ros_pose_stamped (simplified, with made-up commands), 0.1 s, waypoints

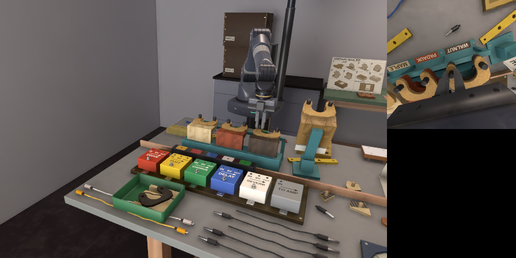R 596 292 159, 0 1 -100, -16 99 1, 14. Base. Camera 1635 667 578, -76 -53 -38, -58 82 1
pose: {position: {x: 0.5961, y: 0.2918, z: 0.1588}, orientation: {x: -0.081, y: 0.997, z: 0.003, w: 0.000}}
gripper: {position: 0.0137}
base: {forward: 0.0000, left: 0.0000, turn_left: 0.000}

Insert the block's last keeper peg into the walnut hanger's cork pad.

pose: {position: {x: 0.5962, y: 0.2916, z: 0.1564}, orientation: {x: -0.085, y: 0.996, z: 0.003, w: -0.004}}
gripper: {position: 0.0076}
base: {forward: -0.0001, left: 0.0005, turn_left: 0.000}
